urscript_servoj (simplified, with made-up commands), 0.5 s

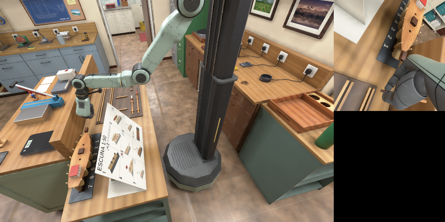R joints 9 34 61 5 -81 -83, 714 -119 118, 5 -54 -84, 37 79 -49, 0, tips 20 47 148, 22 69 150, 8 53 79, -14 50 70. Torso joints 782. Base. Camera 373 736 796, -15 -72 -68, -96 27 -7
servoj([0.1633, 0.5939, 1.0708, 0.0885, -1.4070, -1.4491])
rq_move(255)
set_thumb([0.020, 0.047, 0.148])
set_index([0.022, 0.069, 0.150])
set_middle([0.008, 0.053, 0.079])
set_ring([-0.014, 0.050, 0.070])
set_torso([0.782])
set_base([0.000, 0.000, 0.0000])

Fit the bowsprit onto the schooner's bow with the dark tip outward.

servoj([0.1050, 0.6467, 0.9822, -0.0430, -1.4794, -1.8772])
set_thumb([0.021, 0.050, 0.147])
set_index([0.023, 0.064, 0.149])
set_middle([0.008, 0.054, 0.079])
